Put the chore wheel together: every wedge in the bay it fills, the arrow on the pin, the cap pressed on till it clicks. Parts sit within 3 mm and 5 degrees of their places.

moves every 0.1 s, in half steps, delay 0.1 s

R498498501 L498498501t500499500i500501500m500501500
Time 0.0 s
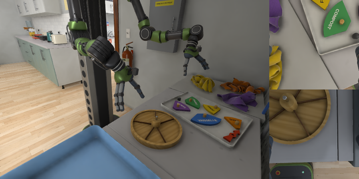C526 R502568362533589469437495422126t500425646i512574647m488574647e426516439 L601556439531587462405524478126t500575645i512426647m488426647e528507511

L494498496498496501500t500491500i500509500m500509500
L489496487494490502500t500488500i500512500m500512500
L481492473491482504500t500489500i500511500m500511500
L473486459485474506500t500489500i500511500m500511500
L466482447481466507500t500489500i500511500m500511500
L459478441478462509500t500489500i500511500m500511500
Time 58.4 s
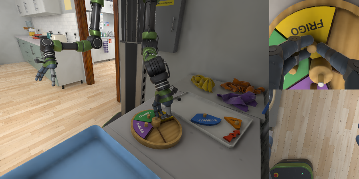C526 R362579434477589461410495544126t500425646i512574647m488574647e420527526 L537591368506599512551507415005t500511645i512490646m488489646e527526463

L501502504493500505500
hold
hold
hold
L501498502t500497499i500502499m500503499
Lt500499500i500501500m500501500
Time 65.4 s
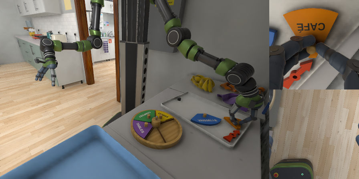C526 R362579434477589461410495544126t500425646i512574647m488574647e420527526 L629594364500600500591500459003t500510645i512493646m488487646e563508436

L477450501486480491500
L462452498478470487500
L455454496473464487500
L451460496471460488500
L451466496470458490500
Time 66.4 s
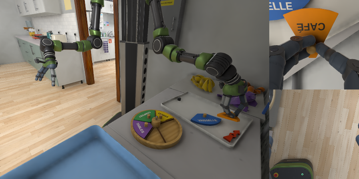C526 R362579434477589461410495544126t500425646i512574647m488574647e420527526 L615580361517595475599484503003t500510645i512493646m488487646e546521450

L446490494471456507500
L446492494472456511500
L447492491473456513500
L445494492474456515500
L445496492476456516500
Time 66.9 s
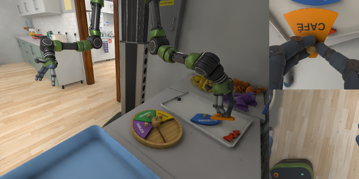C526 R362579434477589461410495544126t500425646i512574647m488574647e420527526 L604578359522590462594492534003t500510645i512493646m488487646e541523453

L445496492478456520500
L446498494478456521500
L445498492480456525500
L445498492480458525500
L445498492482458526500
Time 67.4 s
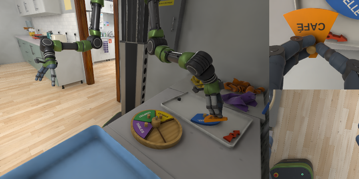C526 R362579434477589461410495544126t500425646i512574647m488574647e420527526 L594578357523586455579510561003t500510645i512493646m488487646e538523453

L445498492483458528500
L445498492484458530500
L445498492486458529500
L448498493487460531500
L447500491488460530500
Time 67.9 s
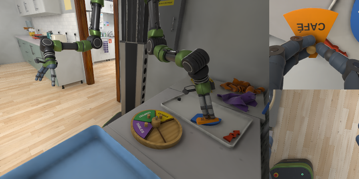C526 R362579434477589461410495544126t500425646i512574647m488574647e420527526 L583578355521585451554531578003t500510645i512493646m488487646e537522451

L447500491489460532500
L445500492489460532500
L445498492489458532500
L445498492492458533500
L445500492494458533500
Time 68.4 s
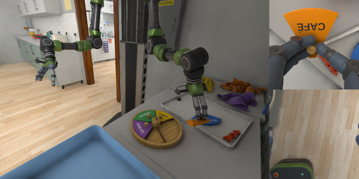C526 R362579434477589461410495544126t500425646i512574647m488574647e420527526 L573578353518585450526545585003t500510645i512493646m488487646e536522449

L445500492496460534500
L447502491495460532500
L447500491498458533500
L447500491500458532500
L446500494502458532500
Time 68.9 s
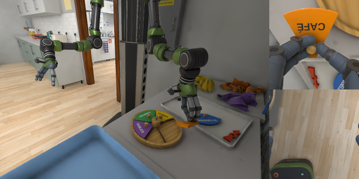C526 R362579434477589461410495544126t500425646i512574647m488574647e420527526 L561579350513586451487551585003t500510645i512493646m488487646e536521447

L446500494504458531500
L446502494505456530500i500503499m500509497
L447502491507456529500
L447500491511456528500
L447500491513456527500
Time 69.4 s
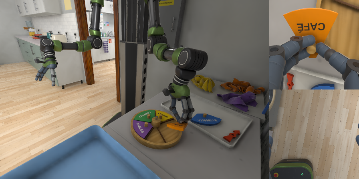C526 R362579434477589461410495544126t500425646i512574647m488574647e420527526 L551580348509589456453543577003t500510645i512493646m488487646e536519444

L448502493515456526500
L448502493516456524500
L448502493518456523500
L447504495521456520500
L449504496523456519500
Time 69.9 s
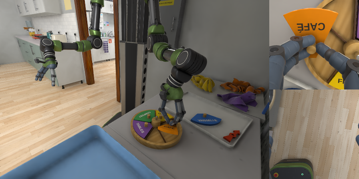C526 R362579434477589461410495544126t500425646i512574647m488574647e420527526 L540580346505594468426525562003t500510645i512493646m488487646e535517438

L450506498524456516500
L450504498525458514500
L456506502523462510500
L461508505523466508500
L471514507517474506500
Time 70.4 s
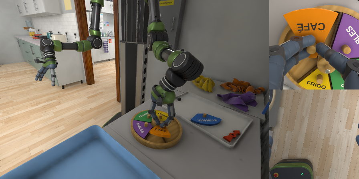C526 R362579434477589461410495544126t500425646i512574647m488574647e420527526 L530582345502599484409508540003t500510645i512493646m488487646e534513432

L480520508512482504500
L490518506
L495512504
hold
L501500502500500500500
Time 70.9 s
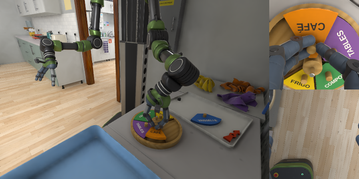C526 R362579434477589461410495544126t500425646i512574647m488574647e420527526 L526586346501600493404503529003t500510645i512493646m488487646e533512430

hold
hold
Lt500494498m500509496
hold
L499504503499500498500
L501516504499502496500
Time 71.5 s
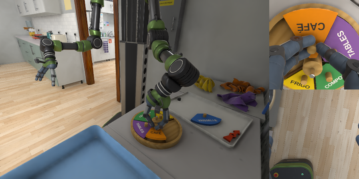C526 R362579434477589461410495544126t500425646i512574647m488574647e420527526 L526586346501600493404503529003t500511645i512493646m488488646e533512429

L501522504497502497500
L501522504
L500514504
L500508506
L501504508
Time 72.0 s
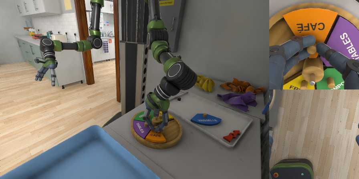C526 R362579434477589461410495544126t500425646i512574647m488574647e420527526 L526589346502600492405504529003t500511645i512493646m488488646e533512429

hold
L500502506502500499500
L499502503506500498500
L500504500507500497500
L499504498510500498500
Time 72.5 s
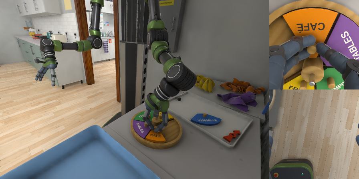C526 R362579434477589461410495544126t500425646i512574647m488574647e420527526 L526591347503600493405504530003t500511645i512493646m488488646e533512429

L499504498508500499500
L499500498506500500500
hold
L499498503
hold
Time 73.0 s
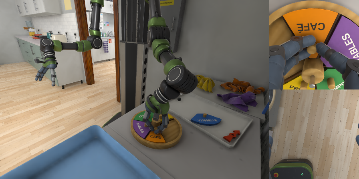C526 R362579434477589461410495544126t500425646i512574647m488574647e420527526 L526591347503600498405504530003t500511645i512493646m488488646e533508425

hold
Lt500497499i500501500m500504499
L501496502t500501500i500501500m500501500
Lt500502500i500499500m500499500
L501492502t500503500i500497500m500497500
L499484503t500503500i500495500m500496500
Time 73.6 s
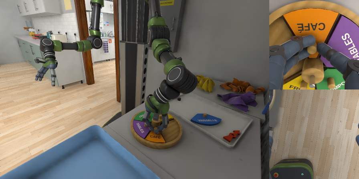C526 R362579434477589461410495544126t500425646i512574647m488574647e420527526 L526591347503600498405504530005t500512645i512493646m488487647e533508425

L501472504497500499500t500508500i500488500m500492500
L505462507491500499500t500515500i500481500m500485500
L514456509480498499500i500484500m500489500
L522458513470496499500
L533464517460494501500
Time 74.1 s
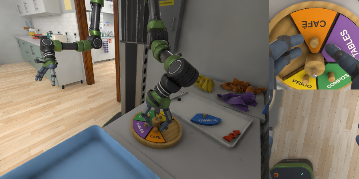C526 R362579434477589461410495544126t500425646i512574647m488574647e420527526 L528586347504600492405506529036t500527645i512474646m488473647e533511429

L540470519455494501500
L545474521452494499500
L550476523452492499500
L555480525452490498500
L569484533452488498500
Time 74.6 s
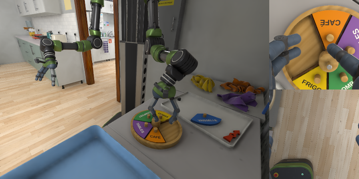C526 R362579434477589461410495544126t500425646i512574647m488574647e420527526 L536580350505593463403514522040t500529645i512472646m488472647e533522449

L583490540454486497500
L600498551462482496500
L613504556473478496500
L621510562487476494500
L622514564499474496500
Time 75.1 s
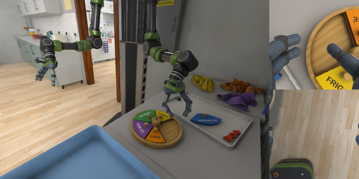C526 R362579434477589461410495544126t500425646i512574647m488574647e420527526 L554579358512580441402520506040t500529645i512472646m488472647e533527469

L624516563512474497500
L622516564522474502500
L619516561530476505500
L613514556536478509500
L599512549535480512500
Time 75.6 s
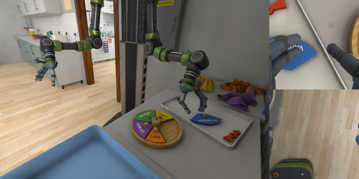C526 R362579434477589461410495544126t500425646i512574647m488574647e420527525 L577582370521585452402519492040t500529645i512472646m488472647e535527471

L585510541533484513500
L567508534526488511500
L552506527521490509500
L533502519
L518500512508496503500
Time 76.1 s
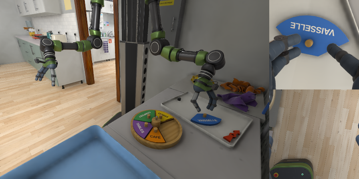C526 R362579434477589461410495544126t500425646i512574647m488574647e420527525 L592585378517594471402514486040t500529645i512472646m488472647e544525463

hold
hold
hold
hold
L503506497512500508500t500495500i500505500m500505500
L506516493526500516500
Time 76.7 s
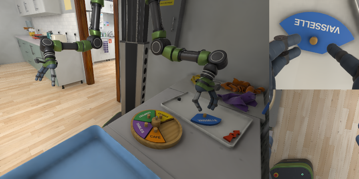C526 R362579434477589461410495544126t500425646i512574647m488574647e420527526 L594585379516595474402513485040t500529645i512472646m488472647e546524461

L509524490537500522500m500505500
L509532490539500523500t500495500i500504500m500505500
L506532493534500521500i500504500m500505500
L503530497524500516500t500495500i500504500m500505500
L500524500t500495500i500504500m500505500
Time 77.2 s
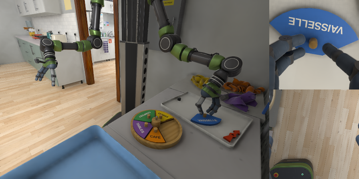C526 R363579434477589461410495544126t500425646i512574647m488574647e420527525 L595591377503600496401502487025t500521645i512479646m488480647e556517448

L499516503506500504500i500504500m500505500
L498510505t500495500i500504500m500505500
Lt500496500i500504500m500505500
Lt500495500i500504500m500505500
Lt500496500i500504500m500504500
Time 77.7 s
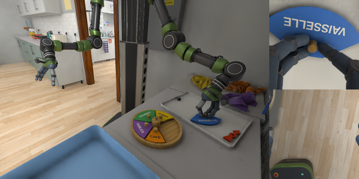C526 R362579434477589461410495544126t500425646i512574647m488574647e420527526 L595594377500600500401500487012t500514645i512484646m488487647e560513444

Li500504500m500503500
Lt500499500i500502500m500501500
Lt500497498i500501499m500503498
Lt500494497i500503498m500505497
Lm500505498
Li500504499
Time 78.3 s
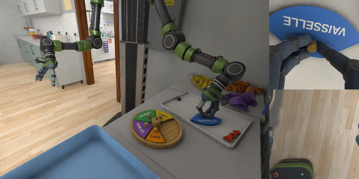C526 R362579434477589461410495544126t500425646i512574647m488574647e420527526 L595594377500600500401500487006t500512645i512487646m488489646e560513444

hold
hold
L501482502t500495498
L498466501497498499500
L491456499489496494500t500494498i500504498m500505498
L481456497478490489500i500505498
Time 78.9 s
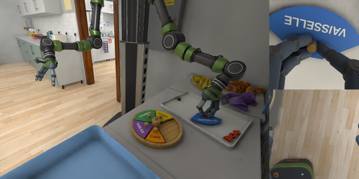C526 R363579434477589461410495544126t500425646i512574647m488574647e420527526 L595593377500600500401500487005t500511644i512488646m488490646e560514444

L470460495468486485500
L463464493461482483500t500494498i500506498
L458468491457478483500
L452472489455476485500
L449476486456474492500
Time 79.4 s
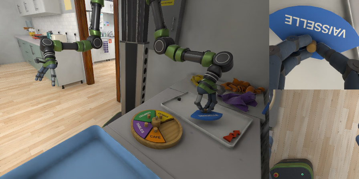C526 R362579434477589461410495544126t500425646i512574647m488574647e420527526 L590585375510598481403506477004t500510645i512488646m488490646e548522457

L444480483455472496500
L438482479458468504500
L433486477461466509500
L427486473468464517500
L424488472473464524500
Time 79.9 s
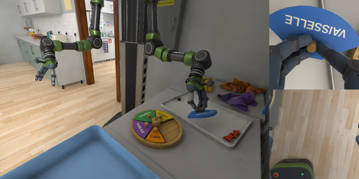C526 R362579434477589461410495544126t500425646i512574647m488574647e420527525 L579581370519589458410499457004t500510645i512488646m488490646e535527472

L421488469479462528500
L420492467485462532500
L420492467494462533500
L420494467501462534500
L423496468510462530500
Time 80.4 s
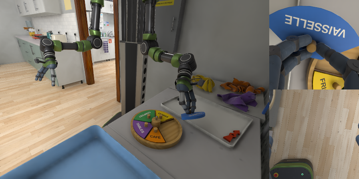C526 R362579434477589461410495544126t500425646i512574647m488574647e420527525 L564580364516585451426477437004t500510645i512488646m488490646e529528479

L427500469520464529500
L432502469527466524500
L439504470533466519500
L444506473537468513500
L449506475540470510500
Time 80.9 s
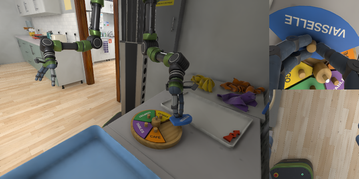C526 R362579434477589461410495544126t500425646i512574647m488574647e420527525 L550580357510593465448475418004t500510645i512488646m488490646e530528474

L458510480539476506500
L466512484536480503500
L475516491526484500500
L483520494519490499500
L491518499511494500500
